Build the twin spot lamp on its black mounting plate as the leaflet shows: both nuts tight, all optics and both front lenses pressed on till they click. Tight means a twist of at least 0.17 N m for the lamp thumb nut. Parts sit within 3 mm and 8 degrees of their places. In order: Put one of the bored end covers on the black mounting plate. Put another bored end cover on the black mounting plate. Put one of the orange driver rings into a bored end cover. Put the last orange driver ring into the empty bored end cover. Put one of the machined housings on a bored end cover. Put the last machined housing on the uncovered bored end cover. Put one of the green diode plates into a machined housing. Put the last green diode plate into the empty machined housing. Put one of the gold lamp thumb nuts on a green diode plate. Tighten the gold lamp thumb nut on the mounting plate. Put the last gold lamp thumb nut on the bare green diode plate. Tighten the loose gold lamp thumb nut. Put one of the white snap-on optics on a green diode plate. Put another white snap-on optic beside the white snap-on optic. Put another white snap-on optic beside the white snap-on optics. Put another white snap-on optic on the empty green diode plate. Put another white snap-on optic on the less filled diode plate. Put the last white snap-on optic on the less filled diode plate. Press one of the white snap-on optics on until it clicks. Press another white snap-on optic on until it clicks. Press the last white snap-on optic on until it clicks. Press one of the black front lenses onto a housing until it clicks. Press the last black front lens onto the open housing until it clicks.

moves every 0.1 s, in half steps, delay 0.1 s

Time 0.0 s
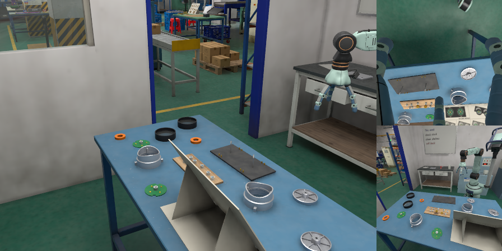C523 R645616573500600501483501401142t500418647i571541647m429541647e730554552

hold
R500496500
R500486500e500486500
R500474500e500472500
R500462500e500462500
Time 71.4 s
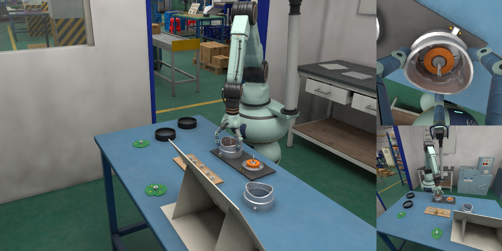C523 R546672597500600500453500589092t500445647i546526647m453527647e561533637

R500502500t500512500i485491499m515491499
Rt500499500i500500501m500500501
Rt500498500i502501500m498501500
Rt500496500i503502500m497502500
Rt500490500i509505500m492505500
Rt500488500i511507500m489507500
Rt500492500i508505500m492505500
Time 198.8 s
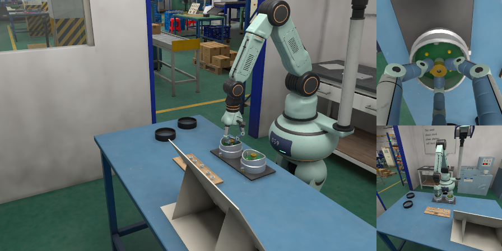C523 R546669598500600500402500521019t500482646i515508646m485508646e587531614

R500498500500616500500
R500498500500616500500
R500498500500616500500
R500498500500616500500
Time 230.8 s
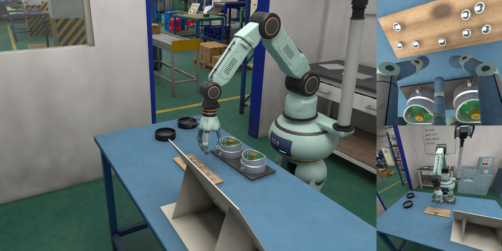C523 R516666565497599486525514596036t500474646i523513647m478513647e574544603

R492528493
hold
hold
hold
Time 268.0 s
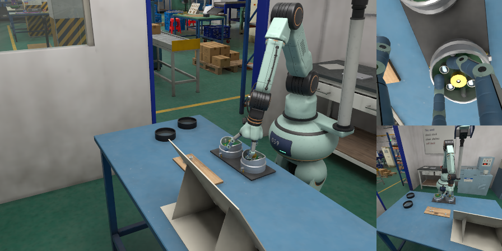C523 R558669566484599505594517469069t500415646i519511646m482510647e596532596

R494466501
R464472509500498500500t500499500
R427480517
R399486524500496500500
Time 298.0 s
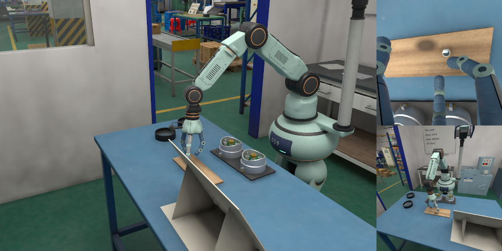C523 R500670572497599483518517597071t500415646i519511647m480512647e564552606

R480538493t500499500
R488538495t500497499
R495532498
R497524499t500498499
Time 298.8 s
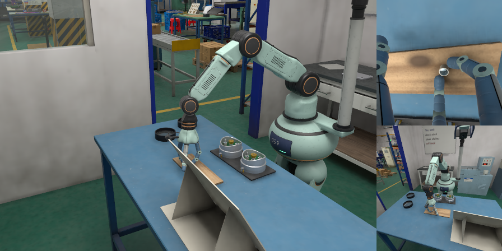C523 R496681570497599483518517597073t500411645i519511647m480512647e559560604

Ri498499501m502499501
Ri498499500m502499500
Ri498499500m502499500
Ri498499500m502499500
Rm502499500
Ri498499500
Ri498499500m502499500
Ri498499500m502499500
Ri498499500
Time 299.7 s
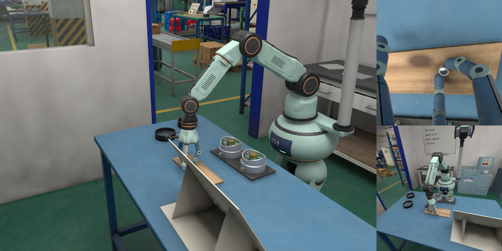C523 R496681570497599483518517597068t500411645i516509647m484510647e559560604

Ri497498500m502499500
Ri497498499m502498500
Ri497498499
Ri497499499
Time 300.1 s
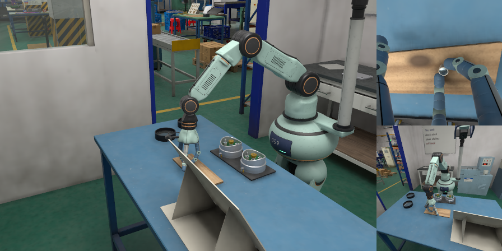C523 R496681570497599483518517597066t500411645i515508648m485509648e559560604

Rm503500499
R500498500i496500499m504500499
R500492500
R500482500
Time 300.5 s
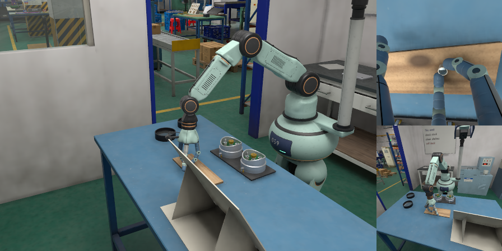C523 R496681570497599483518517597065t500411645i514507648m485508648e559560604

R504464503i497500499m502500499
R509446504
R521428509
R537420514
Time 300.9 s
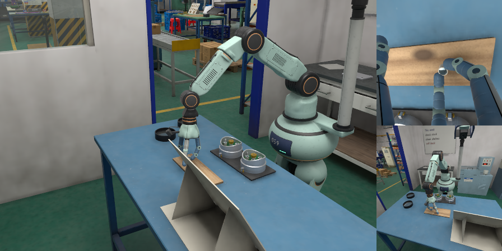C523 R498671571497599483518517597065t500411645i514508648m485508648e564552606

R562436525
R586462535
R597484540
R598496542
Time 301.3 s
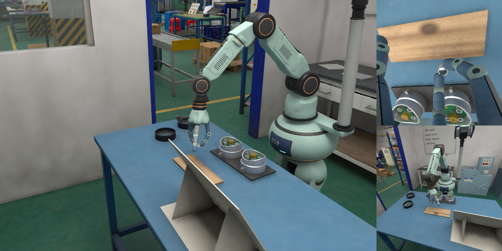C523 R510660576496598483518518597065t500411645i514508648m485508648e574541610

R599502543
R596504541
R586508535
R574512530
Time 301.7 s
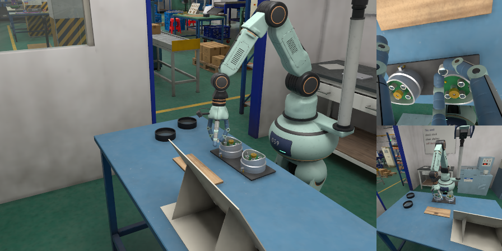C523 R531660585496598483518518597065t500411645i514508648m485508648e586531615

R559512524
R542510518
R522506511
hold
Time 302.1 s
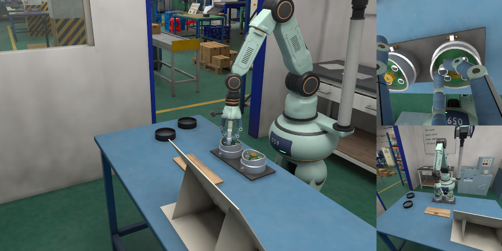C523 R545662590497598483518518597065t500411645i514508648m485508648e592527617

hold
hold
R495502496
R492504493
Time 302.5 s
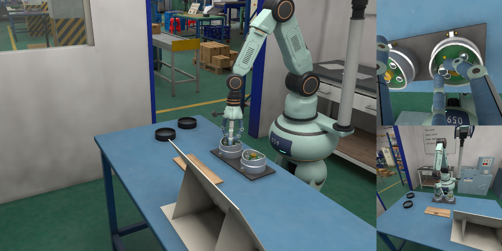C523 R545662591497598483518517597065t500411645i514508648m485508648e592527617

R493510495
R496516497
R499524498
R500528500
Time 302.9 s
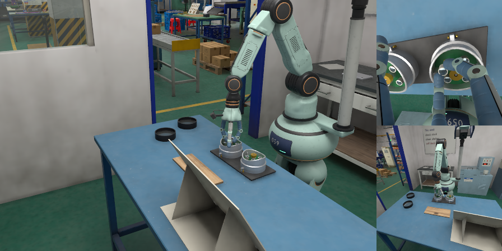C523 R544664590497599483517517597065t500411645i514508648m485508648e590529616

R500524500
R498518501
R500512500
R500508500
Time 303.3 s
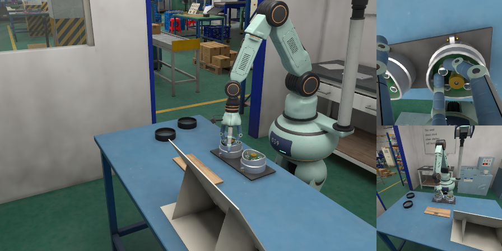C523 R544670590497598483517517597065t500411645i514508648m485508648e585531615

hold
hold
hold
Ri501501500m499501500
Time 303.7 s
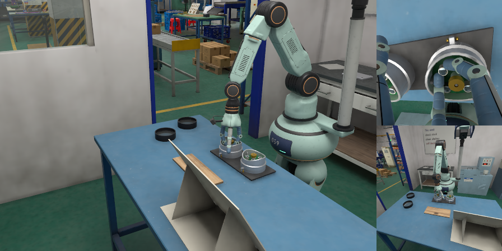C523 R544671590497598483518517597066t500411645i514508648m484508648e585532614

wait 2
Ri501501500m499501500
hold
Rm499501500
Ri501500500
Ri501500500m499501500
hold
Ri501501500m499501500
hold
Ri501501500m499501500
R500498500t500504501i503502499m498501499
R500490500
R500480500t500503501
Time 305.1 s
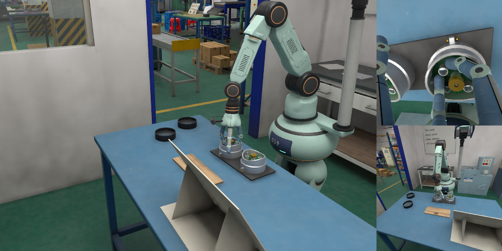C523 R544670590497598483518517597070t500412645i517510647m481511648e585532614

R500474500
R500472500i501500500
R500484500
R500494500
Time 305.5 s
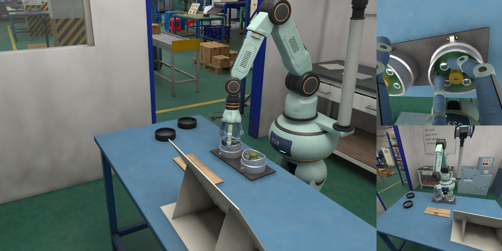C523 R544665590497598483518517597071t500415646i519511647m480511647e589529616

hold
R500500500
Ri491495500m508495500
Ri490494500m510495500
Ri490494500m510494500
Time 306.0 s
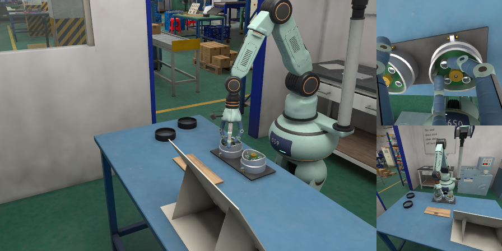C523 R544665590497598483518517597070t500415646i519511647m481511647e589529616

Ri491495498m510494498
hold
hold
hold
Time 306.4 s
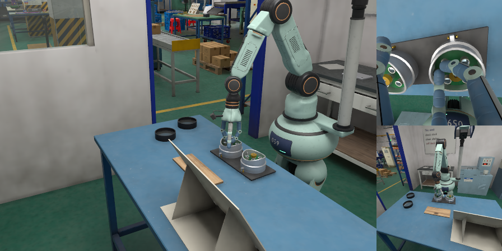C523 R544665590497598483518517597052t500415646i507504646m493504646e589529616

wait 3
R502504504
R502508508
R501516506
R501522502
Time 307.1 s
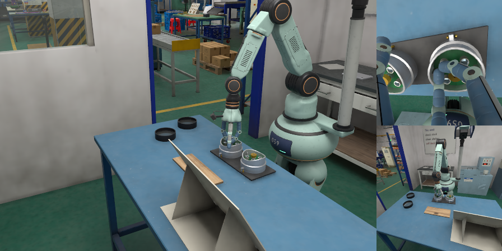C523 R544665591497598483518517597051t500415646i507504646m493503646e589529616

R499524498
R499522498
R501522497i498501500m502501500
R502528495i497502501m503504501
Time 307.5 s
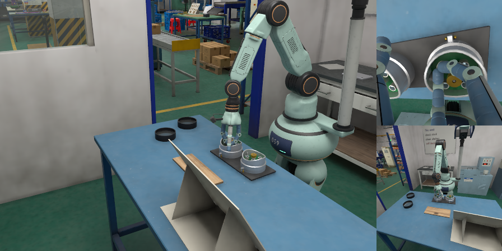C523 R544669591497598483518517597049t500415646i506502644m494501644e586531615

R501526493i496505503m504507503
Ri493506502m506510503
Ri491509501m508513502
Ri490512501m508515502
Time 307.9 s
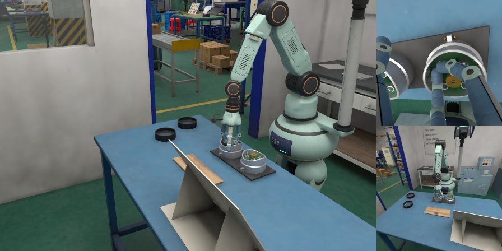C523 R544669591496598483518518597048t500415646i506500644m494499644e585531615

R501524493
R501512497
R502496499501496497500
R509488500499476498500
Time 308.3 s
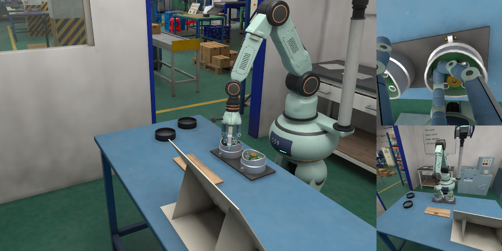C523 R544669591496598483517517597049t500415646i505503646m494503646e586531615

R515482503500450500500i500497498m501497498
R520482503500426500500
R521488505500410500500i502492497m500491496
R520496507500404500500m501497498
